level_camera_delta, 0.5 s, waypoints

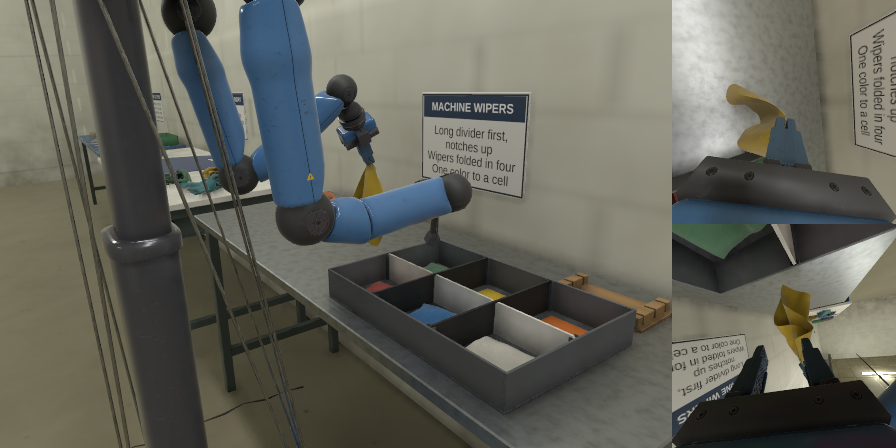R 166 302 1133, -23 35 91, -97 1 -25, 48. L 78 216 1326, 29 83 47, 89 -42 19, 2. Base. Camera 512, -1 29 96, 100 5 0

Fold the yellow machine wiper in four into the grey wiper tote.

R499500504501500501500 L501494498499501499498 B500500500
